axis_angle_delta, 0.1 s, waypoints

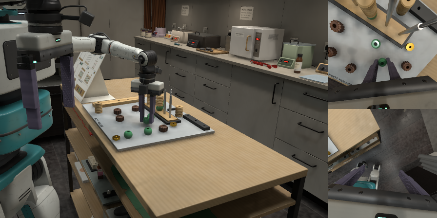R 318 -194 274, 0 0 -100, 0 -100 0, 128. L 382 404 40, 0 0 -100, 98 -21 0, 32. Base. Camera 655 -749 493, -16 93 -32, 98 18 3

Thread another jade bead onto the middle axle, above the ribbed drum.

right position: 0.0 -0.1 0.0
left position: 0.3 2.1 6.1; rotation: -0.68 0.65 -0.34 0.2; gripper: 0.0
base: 0.0 0.0 0.0
